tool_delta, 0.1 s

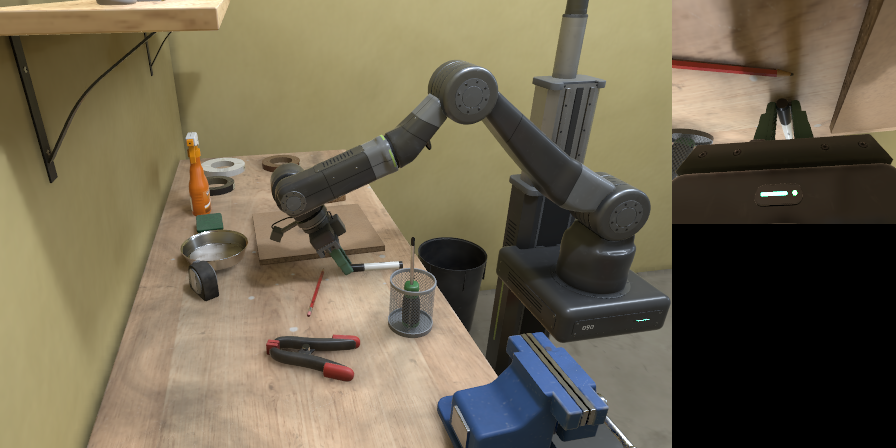R 17 552 929, 50 86 5, -9 0 100, 19. Camera 568, 0 44 90, 100 1 0

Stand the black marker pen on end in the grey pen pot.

R497500495500500500481
